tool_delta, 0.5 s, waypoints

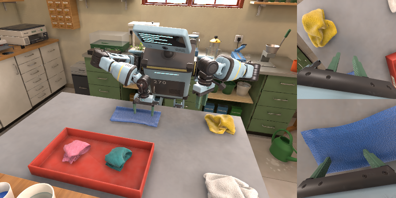R -17 647 942, 0 100 -1, -98 0 22, 100. L 280 492 800, 1 100 0, -80 0 -60, 39. Base. Camera 1476, 1 50 86, 100 -2 0

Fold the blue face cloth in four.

R510481462499500500479 L500500500 B500500500
